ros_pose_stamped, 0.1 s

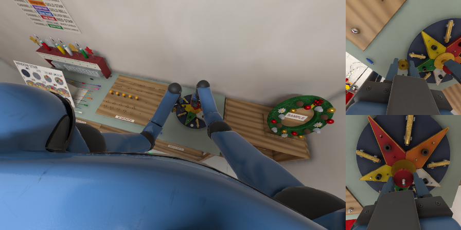R 608 -28 83, -1 0 -100, 0 -100 0, 52. L 506 121 126, 0 0 -100, 61 -79 0, 29. Base. Camera 91 17 881, 44 12 -89, 27 -96 0
right_pose: {position: {x: 0.6083, y: -0.0284, z: 0.0830}, orientation: {x: -1.000, y: -0.001, z: 0.003, w: 0.001}}
right_gripper: {position: 0.0524}
left_pose: {position: {x: 0.5064, y: 0.1211, z: 0.1261}, orientation: {x: -0.947, y: -0.320, z: 0.000, w: 0.000}}
left_gripper: {position: 0.0286}
base: {forward: 0.0000, left: 0.0000, turn_left: 0.000}

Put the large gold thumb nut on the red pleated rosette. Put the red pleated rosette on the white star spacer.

right_pose: {position: {x: 0.6085, y: -0.0284, z: 0.0746}, orientation: {x: -1.000, y: -0.001, z: 0.003, w: 0.001}}
right_gripper: {position: 0.0654}
left_pose: {position: {x: 0.5063, y: 0.1211, z: 0.1263}, orientation: {x: -0.947, y: -0.320, z: 0.000, w: 0.000}}
left_gripper: {position: 0.0000}
base: {forward: 0.0000, left: -0.0001, turn_left: 0.000}
